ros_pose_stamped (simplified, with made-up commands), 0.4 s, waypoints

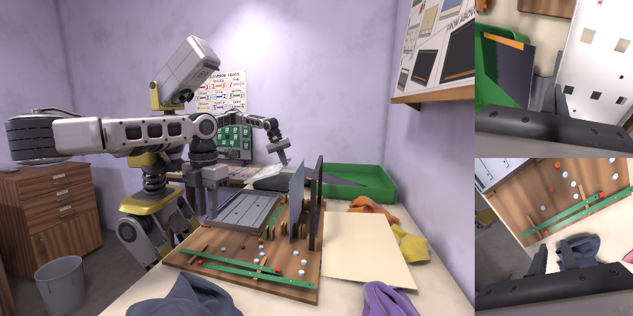R 323 -322 163, 0 0 -100, 93 -36 0, 26. L 451 351 134, 34 -4 -94, -93 11 -34, 1. Base. Camera 550 -805 401, -28 94 -20, 96 28 -4
right_pose: {position: {x: 0.3235, y: -0.3219, z: 0.1627}, orientation: {x: 0.825, y: 0.566, z: 0.002, w: 0.000}}
right_gripper: {position: 0.0262}
left_pose: {position: {x: 0.4508, y: 0.3508, z: 0.1340}, orientation: {x: -0.655, y: 0.735, z: -0.130, w: 0.116}}
left_gripper: {position: 0.0006}
base: {forward: 0.0000, left: 0.0000, turn_left: 0.000}

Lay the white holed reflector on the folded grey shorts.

right_pose: {position: {x: 0.3233, y: -0.3219, z: 0.1627}, orientation: {x: 0.825, y: 0.566, z: 0.002, w: 0.000}}
left_pose: {position: {x: 0.4428, y: 0.4141, z: 0.0803}, orientation: {x: -0.668, y: 0.744, z: -0.024, w: 0.024}}
left_gripper: {position: 0.0002}
base: {forward: -0.0002, left: 0.0000, turn_left: -0.001}
